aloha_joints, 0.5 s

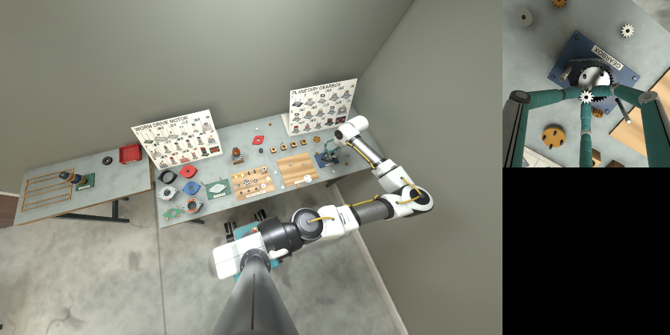R joints 83 102 -88 110 88 -81 -82, 362 -641 60, 1 -1 -100, -2 100 -1, 16, tips 0 -14 199, 13 7 199, -12 7 200. Torso joints 312. Base. Camera 84 -31 1011, 34 -11 -93, -33 -94 -1
[1.457, 1.773, -1.543, 1.919, 1.536, -1.407, -1.439, 0.09, 0.000, -0.014, 0.199, 0.013, 0.007, 0.199, -0.012, 0.007, 0.200, 0.312, 0.000, 0.000, 0.000]

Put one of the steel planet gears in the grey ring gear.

[1.450, 1.770, -1.550, 1.916, 1.534, -1.394, -1.446, 0.01, 0.000, -0.011, 0.198, 0.010, 0.005, 0.198, -0.009, 0.004, 0.199, 0.312, 0.000, 0.000, 0.000]
